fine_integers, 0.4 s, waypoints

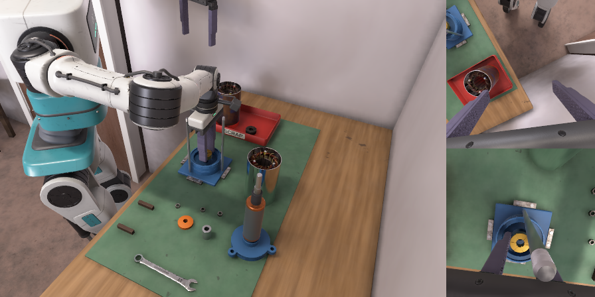R 413 -217 70, 0 0 -100, -65 -76 0, 39. L 463 125 302, 0 0 -100, -50 87 0, 125. Base. Camera 251 -954 737, 21 73 -65, 97 -26 2
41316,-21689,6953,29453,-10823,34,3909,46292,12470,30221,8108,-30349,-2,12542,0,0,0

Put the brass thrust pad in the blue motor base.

41256,-21589,5112,29410,-10950,27,2912,46295,12464,30217,8107,-30348,-3,12542,-3,-7,-2
